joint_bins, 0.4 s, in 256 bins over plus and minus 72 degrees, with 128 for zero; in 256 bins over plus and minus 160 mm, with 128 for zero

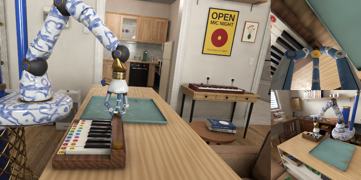R joints 26 27 1 105 -1 48 -41, 466 -191 940, -1 -1 -100, 95 30 -1, 22, tips 0 -18 147, 17 10 147, -17 10 147. Torso joints 529. Base. Camera 431 -933 1209, 14 97 -22, 99 -13 8

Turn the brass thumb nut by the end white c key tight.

120 128 118 128 134 128 168 8 128 144 119 108 117 113 148 116 114 128 128 128 128
